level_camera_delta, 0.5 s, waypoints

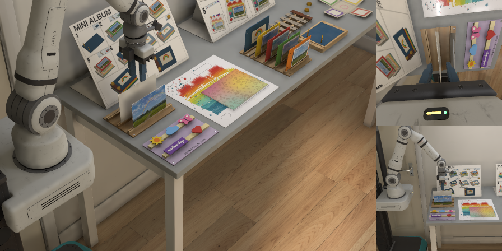R -150 1126 1596, 0 100 -1, 74 0 -67, 35. Base. Camera 1286, 1 64 77, 100 -1 0

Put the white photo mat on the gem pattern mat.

R499509500500500500500 B500500500
